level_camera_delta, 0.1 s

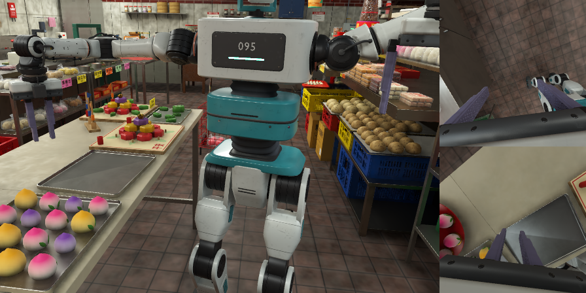R -524 325 973, 0 100 0, 77 0 64, 35. L 394 144 635, 0 100 0, -94 0 35, 128. Base. Camera 467, 1 34 94, 100 -2 0

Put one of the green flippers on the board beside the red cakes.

R500500501500501500500 L499500499500500500500 B493500500
